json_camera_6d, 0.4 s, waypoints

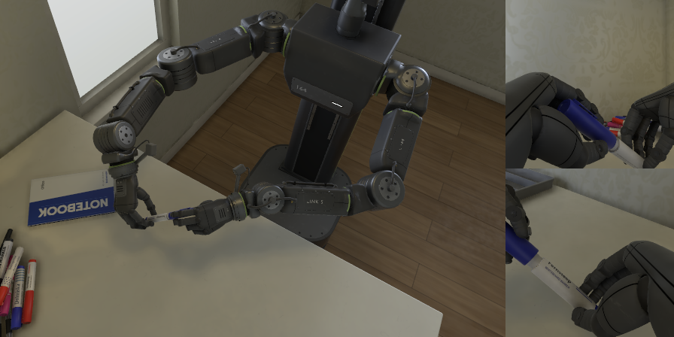R -238 114 907, 46 62 64, -25 78 -57, 12, tips 13 29 103, 18 54 106, 3 55 106, -10 48 102, -24 50 92. L -164 106 861, -90 18 40, 37 -20 91, 9, tips 12 -28 104, 21 -52 105, 5 -48 105, -9 -36 47, -18 -35 42. Camera 898, 10 -60 -79
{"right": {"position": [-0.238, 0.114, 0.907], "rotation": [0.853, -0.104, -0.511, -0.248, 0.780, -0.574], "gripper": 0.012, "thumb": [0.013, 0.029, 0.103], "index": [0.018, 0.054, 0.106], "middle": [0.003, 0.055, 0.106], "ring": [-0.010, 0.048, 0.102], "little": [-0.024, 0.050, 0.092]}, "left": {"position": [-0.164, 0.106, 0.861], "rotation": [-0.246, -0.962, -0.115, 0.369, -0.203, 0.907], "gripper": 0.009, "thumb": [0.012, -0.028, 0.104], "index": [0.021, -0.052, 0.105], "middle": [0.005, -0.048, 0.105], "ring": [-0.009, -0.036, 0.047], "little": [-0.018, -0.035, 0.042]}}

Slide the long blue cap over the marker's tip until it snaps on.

{"right": {"position": [-0.238, 0.115, 0.906], "rotation": [0.853, -0.103, -0.511, -0.249, 0.780, -0.574], "gripper": 0.000, "thumb": [0.015, 0.041, 0.099], "index": [0.017, 0.047, 0.104], "middle": [0.003, 0.051, 0.104], "ring": [-0.010, 0.048, 0.102], "little": [-0.024, 0.049, 0.092]}, "left": {"position": [-0.165, 0.106, 0.861], "rotation": [-0.241, -0.964, -0.113, 0.375, -0.200, 0.905], "gripper": 0.000, "thumb": [0.014, -0.034, 0.102], "index": [0.019, -0.048, 0.103], "middle": [0.005, -0.045, 0.104], "ring": [-0.009, -0.036, 0.047], "little": [-0.018, -0.035, 0.043]}}
